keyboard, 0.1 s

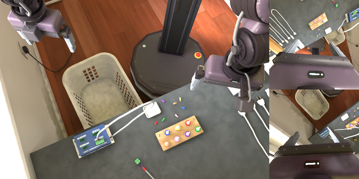R -229 543 350, 0 100 0, 98 0 -20, 110. L 206 542 213, 0 100 0, -98 0 20, 110. Camera 1652, 0 93 37, 100 0 0

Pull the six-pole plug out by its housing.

R> f3 s2 k1 e1 l1 L> d1 f1
